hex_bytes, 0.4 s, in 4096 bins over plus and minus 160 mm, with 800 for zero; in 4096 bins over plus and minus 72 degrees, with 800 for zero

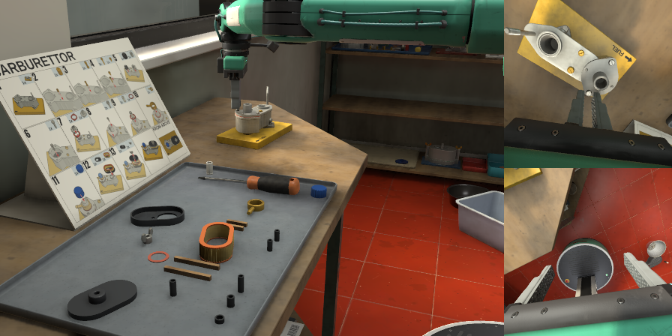R 336 145 1360, 0 100 0, 60 0 80, 110. L -38 307 1314, 0 100 0, -8 0 -100, 13. Base. Camera 404, 0 34 94, 100 -1 0

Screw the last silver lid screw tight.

8008008008008008000008008008007FE7FE2D3E27800800800
